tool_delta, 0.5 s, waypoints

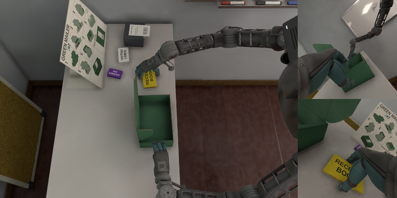R -3 1352 804, 0 100 0, -99 0 -12, 83, tips 15 -2 124, 21 96 127, 4 96 125, -12 98 122. L 52 1274 369, -9 77 63, 7 64 -77, 49, tips 15 -15 124, 21 -79 125, 4 -79 125, -13 -80 122. Base. Camera 2147, 0 90 44, 100 0 0

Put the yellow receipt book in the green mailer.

R500500499500500500489t500511500i500508498m500490500r500490500 L500500500500500500501t500500500i500500500m500500499r500500500 B500500500
